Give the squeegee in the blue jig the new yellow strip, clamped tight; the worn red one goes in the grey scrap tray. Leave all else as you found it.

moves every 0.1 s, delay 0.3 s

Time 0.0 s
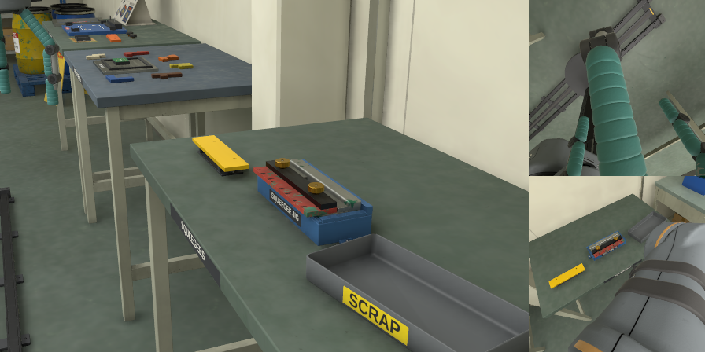C520 R402557482500600500538500408128e359468519

hold
B500497500
B500491500
B500482500
B500472500
B500462500
B500455500
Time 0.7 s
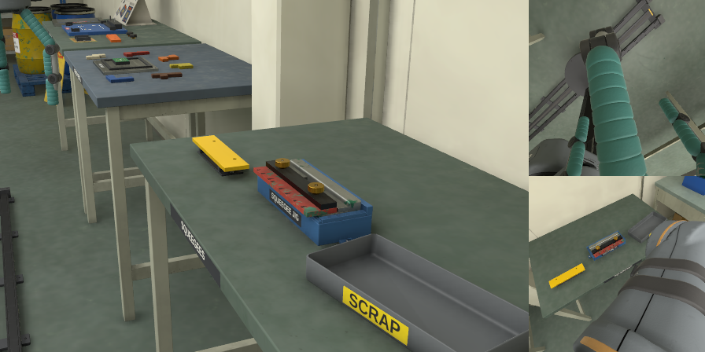C520 R403557481500600500538500408128e360468518

B500448500
B500442501
B500437501
B499434500
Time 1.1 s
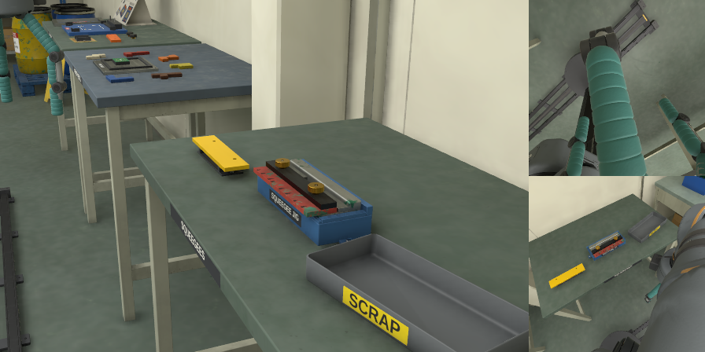C520 R410557465500600500538500408128e365468504

B499431500
B500430500
B500431500
B500432500
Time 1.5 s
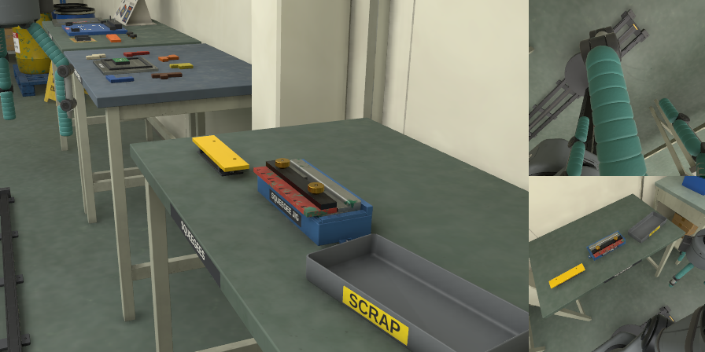C520 R420557439500600500538500408128e375468479

B500435501
B500438501
B500444500
B499450500
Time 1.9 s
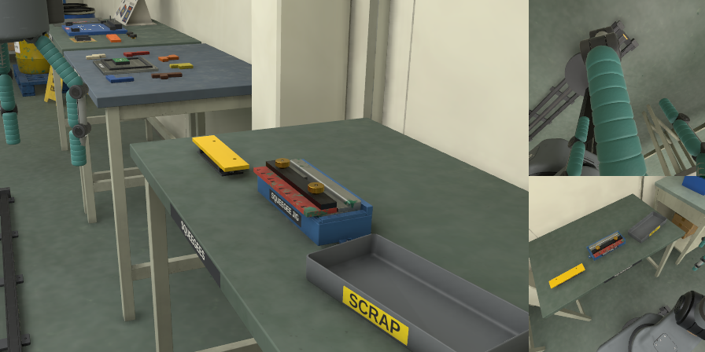C520 R430557415500600500538500408128e387468452

B499457500
B500465500
B500474500
B500483500
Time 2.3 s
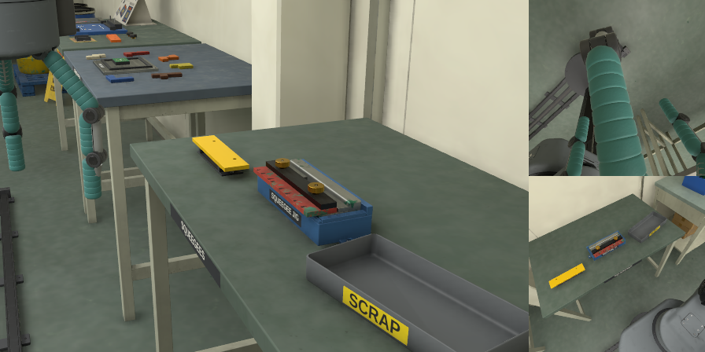C520 R440557392500600500538500408128e396468429

B500492500
hold
hold
hold
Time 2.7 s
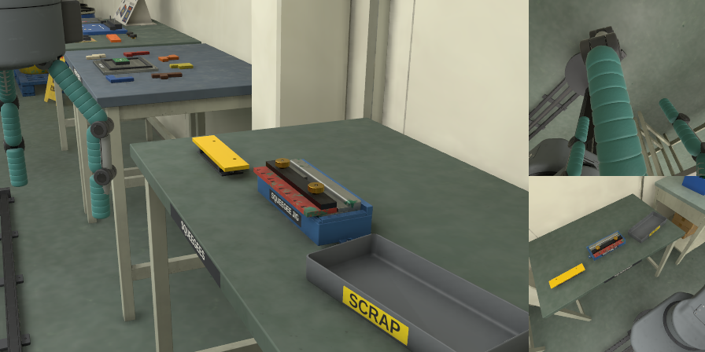C520 R445557380500600501538501408128e401468417

hold
hold
hold
hold
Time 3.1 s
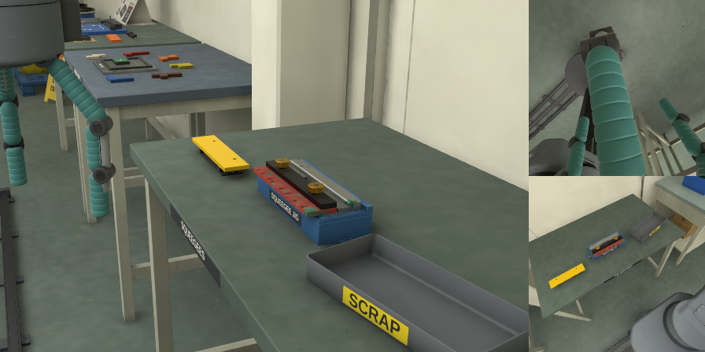C520 R444557381500600500538500408128e401468417

R507502511500507500460
R514505524500516500460
R522508536500523500460
R526510543500527500460
R528510547500530500460
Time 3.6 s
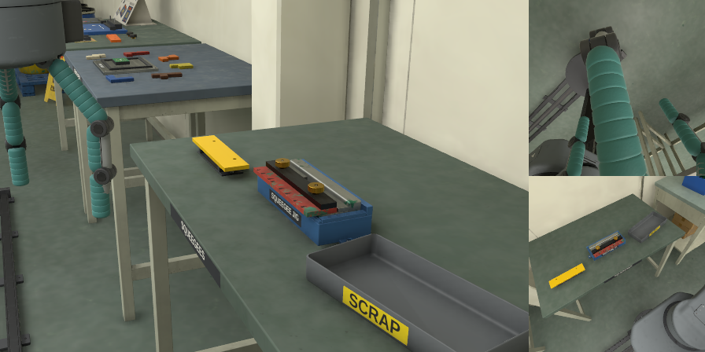C520 R445557382500600500535500406127e402468418

R528510547500531500460
R528510548500531499460
R528511548500531499460
R528510547500532499465
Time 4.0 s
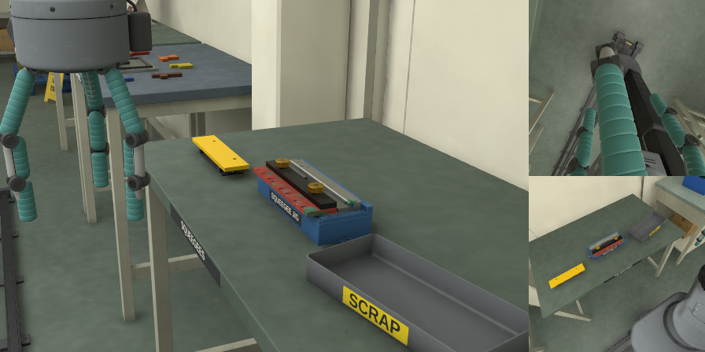C520 R456561399500600500497500400097e408468426

R528510547501532500500
R529510547501531500500
R529511547500531499500
R528510547500531499500
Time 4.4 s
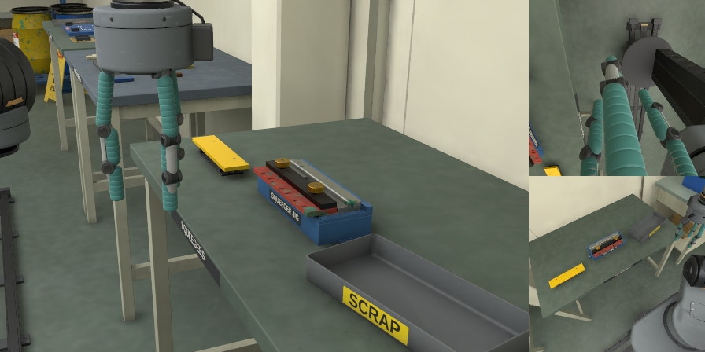C520 R468566419500600499452499412061e417468435

R527510548500531499500
R528510547500531499500
R528511547500531499500
R529510547500531499500
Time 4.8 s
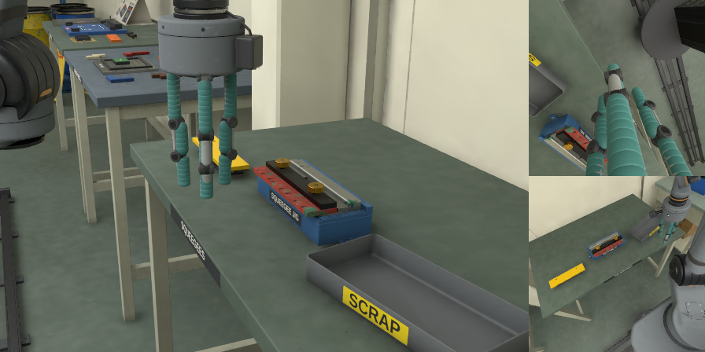C520 R481570439499600500418499443044e430469445

R529510547500531498500
R528510547500531498500
R528510547501532499500
R528511547501532499500
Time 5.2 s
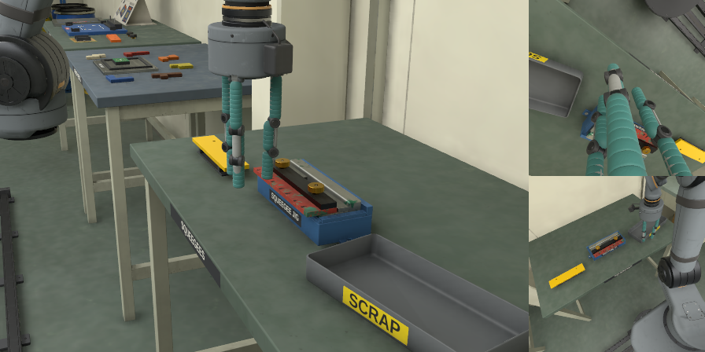C520 R493575460499600500401499485044e443472457

R529511546500531499500
R528510545500530499500
R526509543500528498500
R521507534500523498500
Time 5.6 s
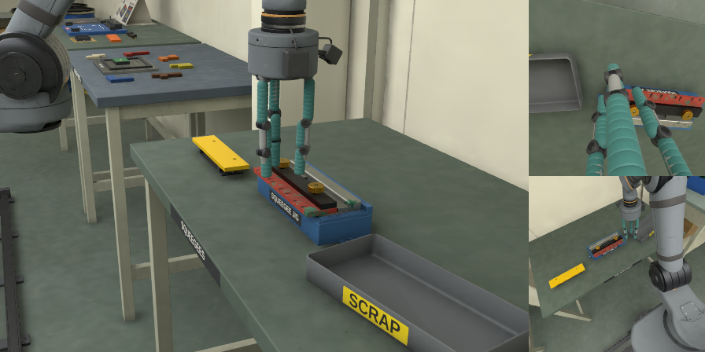C520 R506579480499600500405499532044e455479471

R515505524501517499500
R508502511501509499500
hold
R501499500
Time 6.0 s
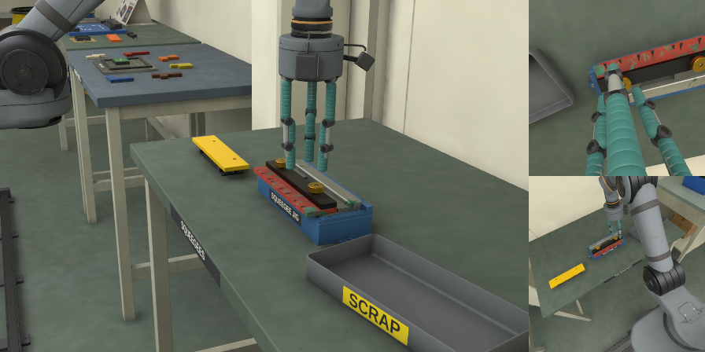C520 R517583498499600499425500566044e465488483

hold
hold
R503514500500503500500
R505527500500507500500
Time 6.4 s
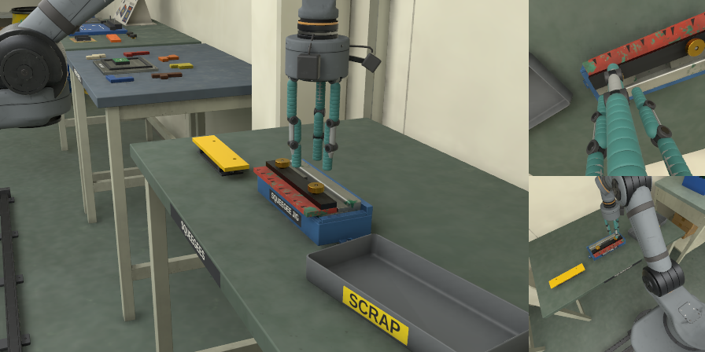C520 R519584500500600500431500572044e466490485

R503530500500511500500
R501523500500513500500
R500511500500509500500
hold
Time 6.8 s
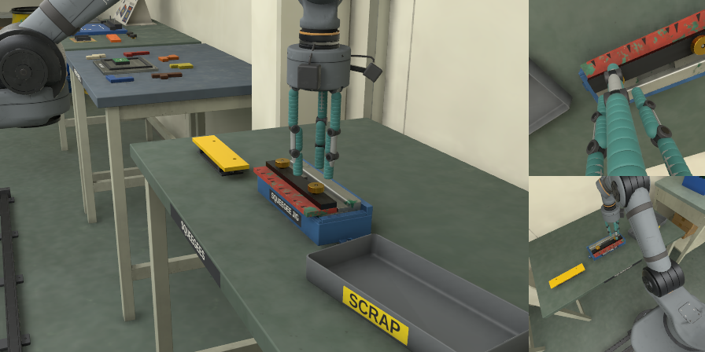C520 R520589501500600500434500575044e468493485

hold
R500500500
R500500500500500499492
hold
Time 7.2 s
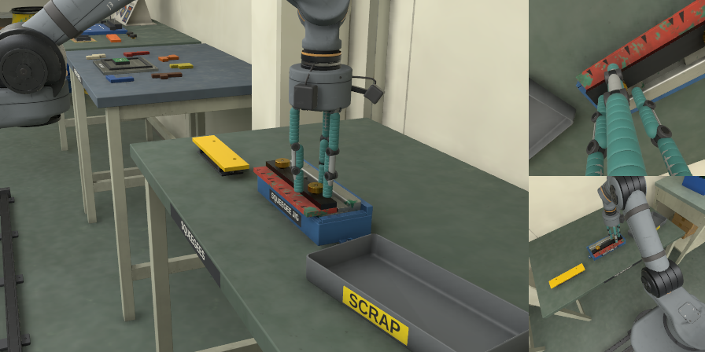C520 R520596501499600500445500583044e470496486

hold
hold
R500500499500499500481
hold
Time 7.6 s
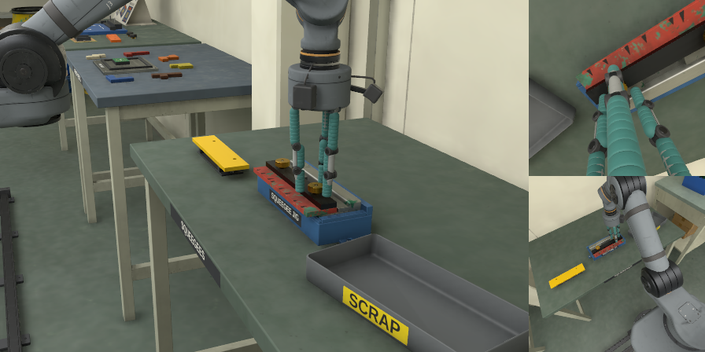C520 R520595501500600500445500583036e470495486

hold
hold
hold
hold
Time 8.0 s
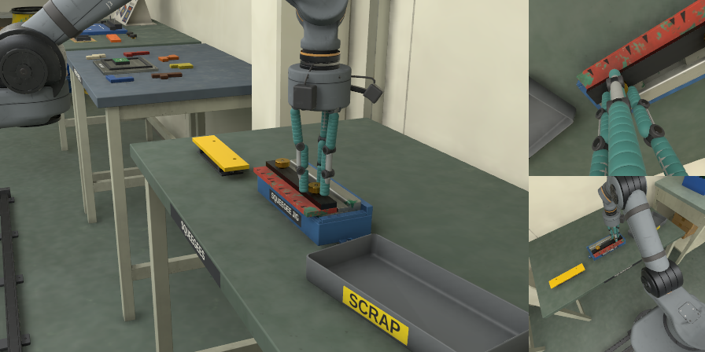C520 R520595500500600500444500583027e470495486

R500500500
hold
R500500500500499500500
R500500500500492500500
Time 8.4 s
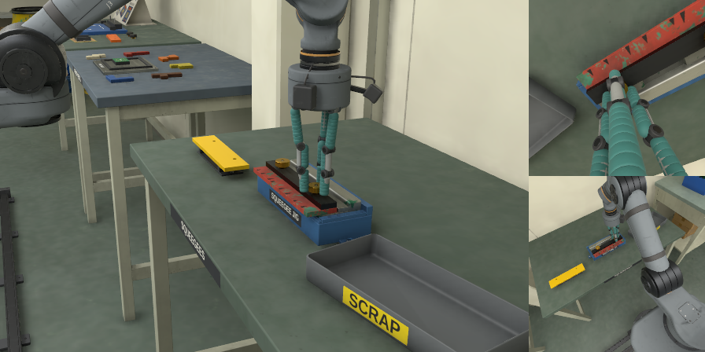C520 R520596500500600500444500583025e470495486

R500500500500482500500
R500500500500466500500
R500500500500452501500
R500500500500445501500
R500500500500444500500
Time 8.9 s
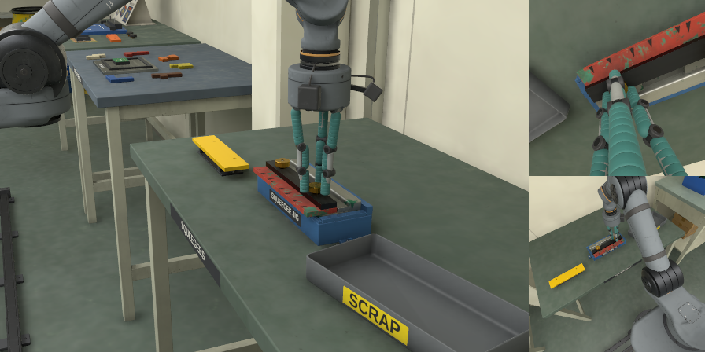C520 R520596500500600500430500571025e470495486

R500500500500444500500
R500500500500444500500
R500500499500443500500
R500500499500443500500
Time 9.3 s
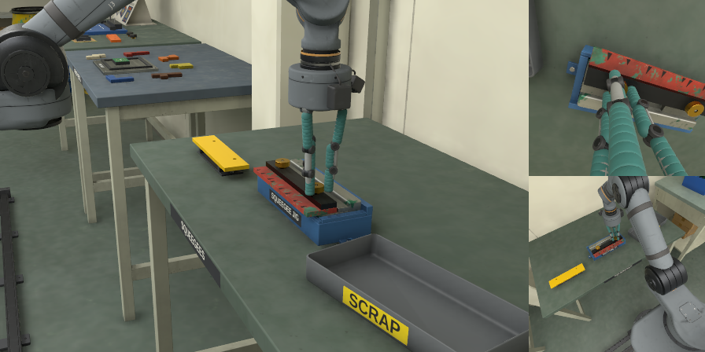C520 R520595501500600500400500499025e471495484

R500500500500444500500
R501500500500444500500
R501500500500444500500
R501500500500444500500
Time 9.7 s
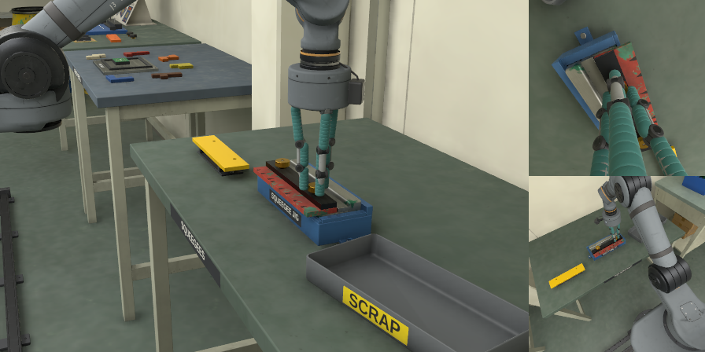C520 R520595501500600500434500425025e471495483

R501500500500443500500
R501500500500443500500
R501500500500444500500
R501500500500444500500
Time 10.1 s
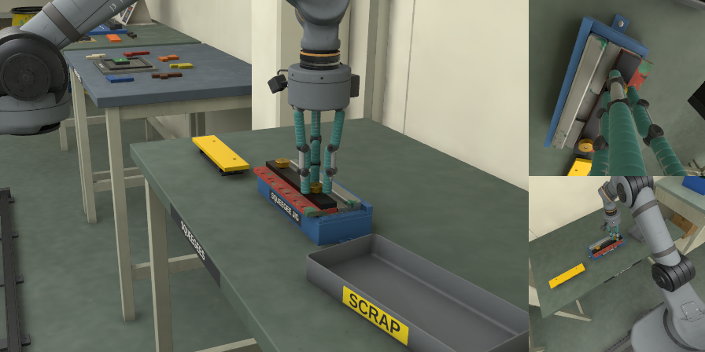C520 R520595500500600500501500400025e471495481

R501500500500444500500
R501500500500444500500
R501500500500443500500
R501500501500443500500
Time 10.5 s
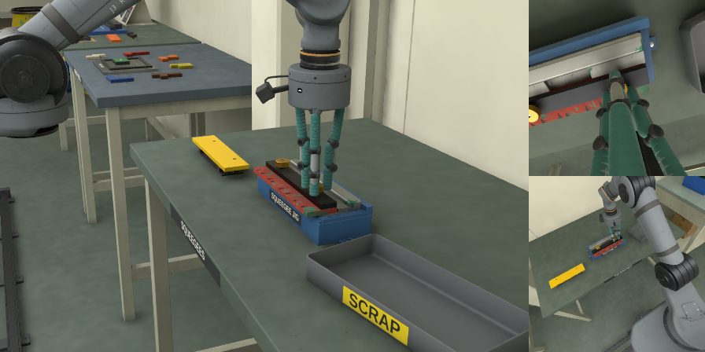C520 R520595500500600500581500442025e472496480

R501500501500444500500
R500500501500444500500
R500500501500444500500
R500500501500444500500
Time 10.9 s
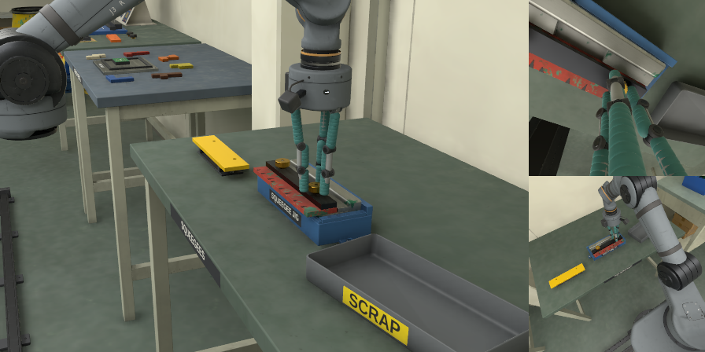C520 R520595500500600500598500521025e472497478

R500500501500443500500
R500500500500447500500
R500500500500467500500
R500500500500488500500
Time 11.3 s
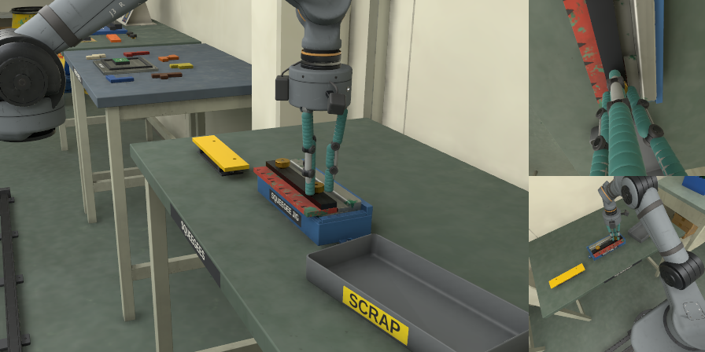C520 R520595500500600500550500587025e472498478

hold
hold
R500500500500508500510e499502497
R500500500500518500508
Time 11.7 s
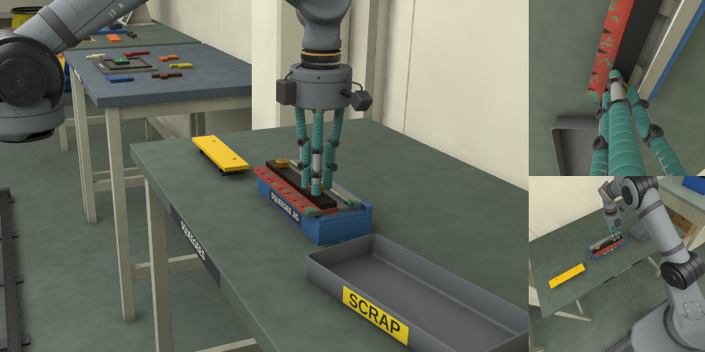C520 R520595500500600500512500599025e472498477

R500500500500533500500
R500500500500546499500
R499500501500552500500
R499500500500554500500
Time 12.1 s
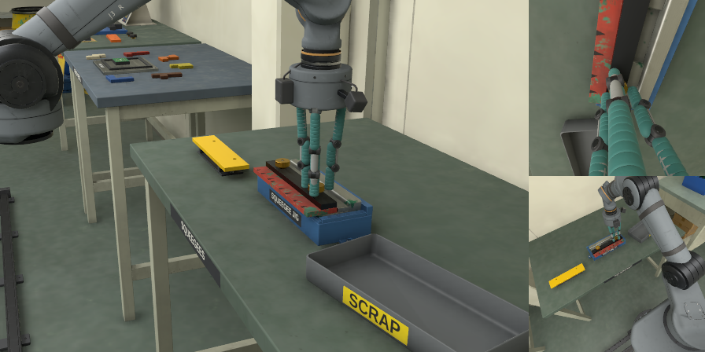C520 R520595500500600500530500596033e472499477

R501500500500554500500
R501500500500553500500
R500500500500553500500
R500500500500553500500
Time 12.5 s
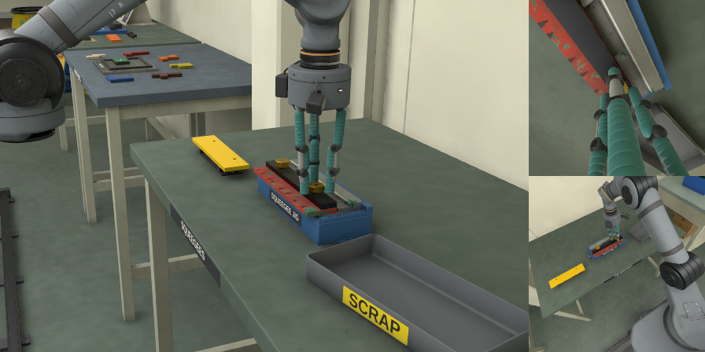C520 R520595500500600500588500548033e472498478

R500500500500553500500
R500500500500554500500
R500500500500554500500
R499500500500553500500
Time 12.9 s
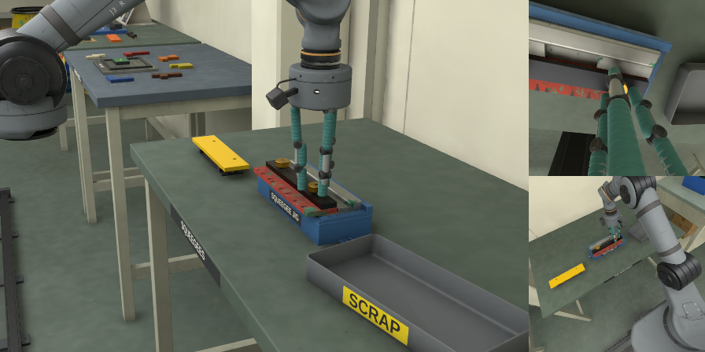C520 R520595500500600500596500472033e472497479

R499500500500553500500
R500500500500553499500
R501500500500553499500
R500500500500553500500
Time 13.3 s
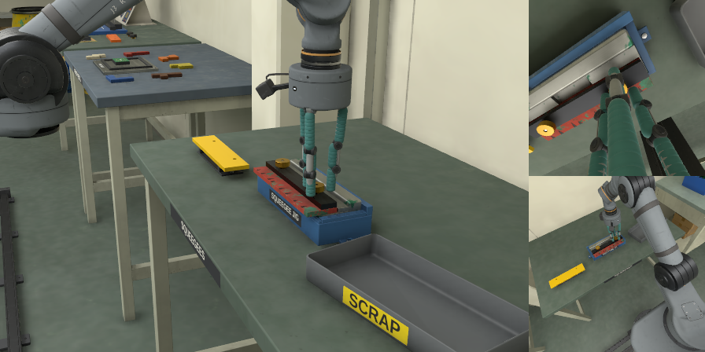C520 R520595500499600500547500412033e472496480

R500500500500554500500
R500500500500554500500
R500499500500553500500e500499500
R500500500500553500500
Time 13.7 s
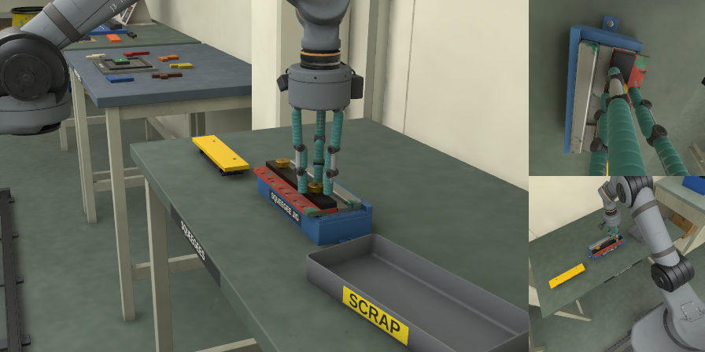C520 R520595500500600500470500405033e471495481

R500500499500553500500
R500500501500554500500
R500500501500554500500
R500500500500553500500
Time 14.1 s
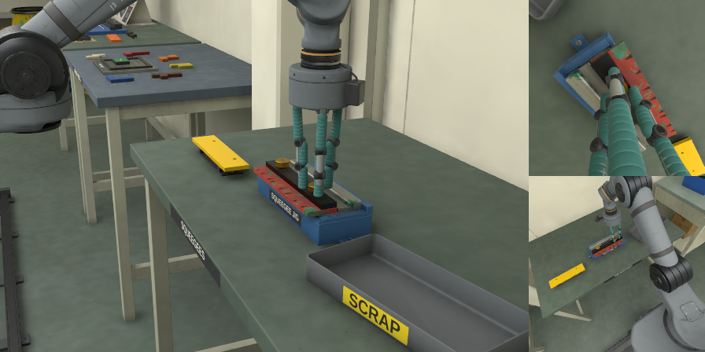C520 R520595500500600500411500455033e471495482

R500500499500553500500
R500500500499553500500
R500500500499553500500
R500500500500549500500
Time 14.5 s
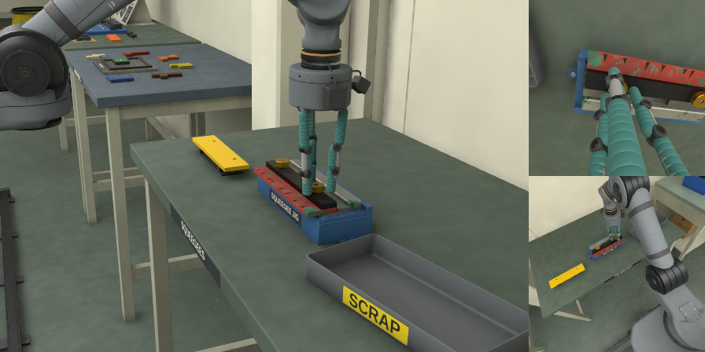C520 R520595500500600501405499532033e471495484

R500500500500531500500
R500500500500512500500
hold
hold
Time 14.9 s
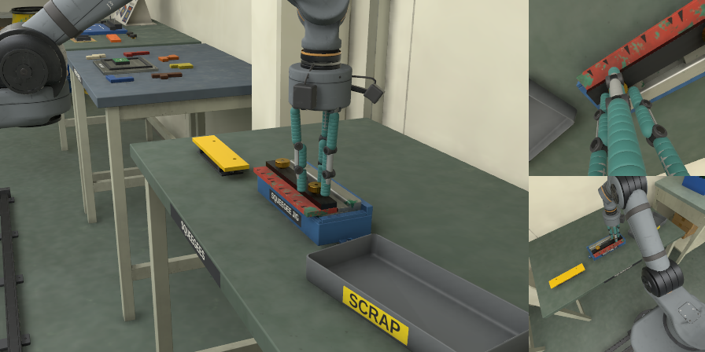C520 R520595500500600501446499584033e470495485

R500500500499491500483
R500500500499481500500
R500500500500466500500
R500500500501452500500
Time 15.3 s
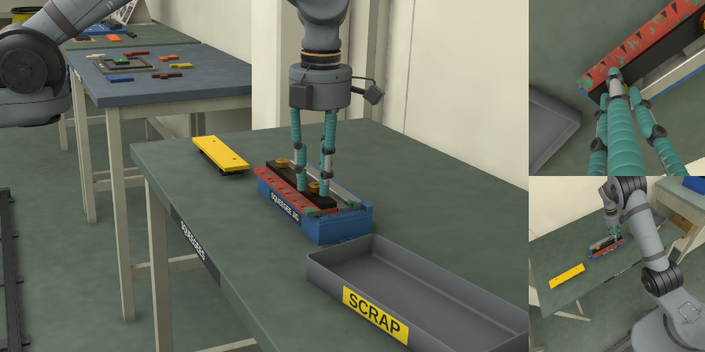C520 R520595500500600500454500589033e470495486

R500500500500445500500
R500500500500444500500
R500500499500444500500
R500500499500443500500
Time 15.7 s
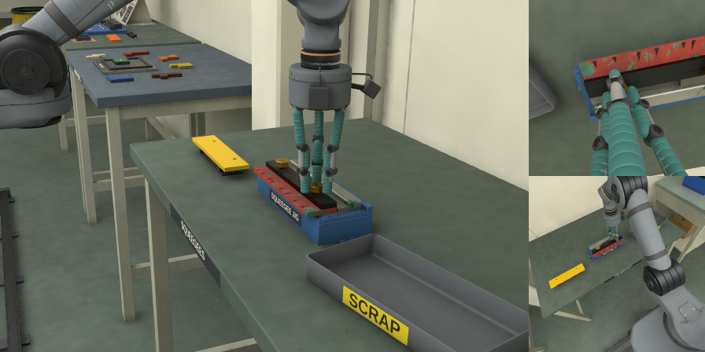C520 R520595501500600500419500559026e470495485

R500500499500444500500
R501500500500444500500
R501500500500443500500
R501500500500443500500
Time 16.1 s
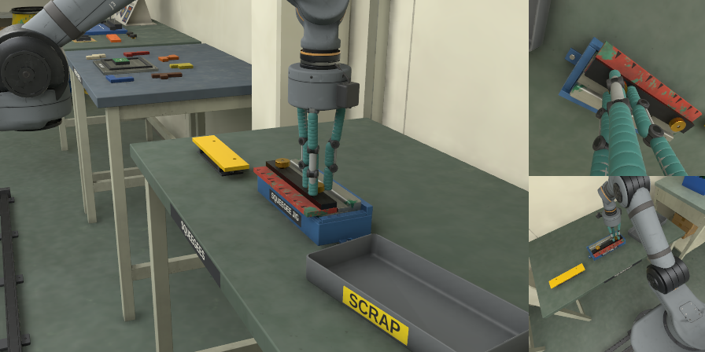C520 R520595501500600500405500469025e471495484

R501500500500444500500
R501500500500444500500
R501500500500444500500
R501500500500443500500
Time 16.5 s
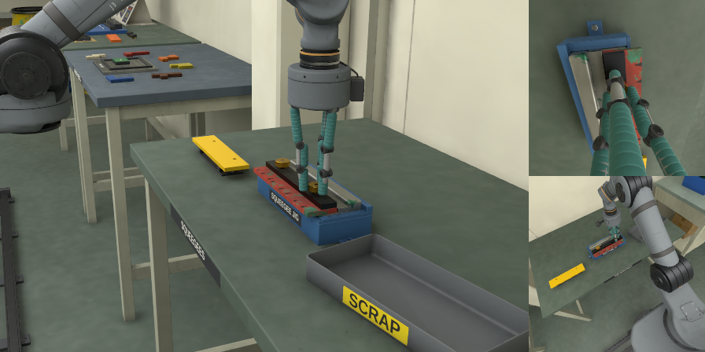C520 R520595500500600500459500409025e471495482

R501500500500443500500
R501500500500444500500
R501500501499444500500
R501500501499444500500
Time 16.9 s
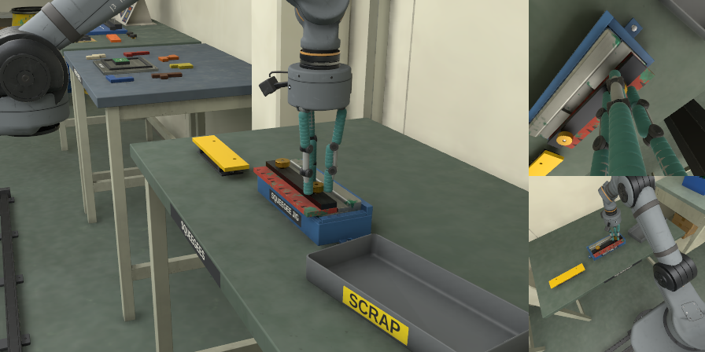C520 R520595500500600500540500408025e471495480

R500500501500444500500
R500500501500444500500
R500500501500443500500
R500500501500443500500
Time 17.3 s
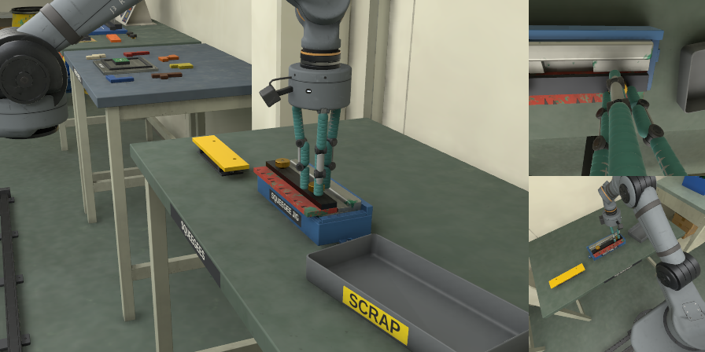C520 R520595500500600500595500468025e472496479

R500500501500444500500
R500500500500444500500
R499500500500443500500
R499500500500447500500
